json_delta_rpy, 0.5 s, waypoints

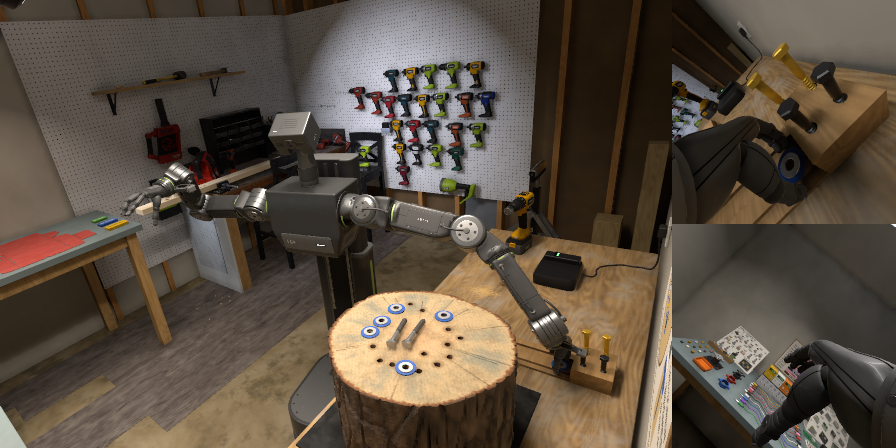R 420 -369 1191, 64 0 -77, 77 0 64, 81, tips 13 -10 103, 18 89 104, 3 90 105, -11 90 102, -24 88 86. L 123 759 726, 0 0 -100, 96 -27 0, 51, tips 13 -8 105, 20 -71 105, 6 -71 105, -8 -34 55, -18 -34 49. Base. Camera 1128 712 1566, -80 -47 -38, -46 88 -12

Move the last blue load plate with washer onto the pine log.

{"right": {"position": {"x": 0.2, "y": 0.0, "z": -0.1}, "thumb": {"thumb_x": -0.1, "thumb_y": 0.0, "thumb_z": 0.0}}, "left": {"position": {"x": -0.7, "y": 0.9, "z": -2.8}, "rotation": {"roll": 0.1, "pitch": 0.0, "yaw": 0.0}, "grip": 0.53, "thumb": {"thumb_x": 0.0, "thumb_y": -5.0, "thumb_z": 0.0}, "index": {"index_x": 0.0, "index_y": 5.0, "index_z": 0.0}, "middle": {"middle_x": 0.0, "middle_y": 5.0, "middle_z": 0.0}, "ring": {"ring_x": 0.0, "ring_y": 0.2, "ring_z": 1.1}, "little": {"little_x": 0.2, "little_y": 1.0, "little_z": 1.3}}}
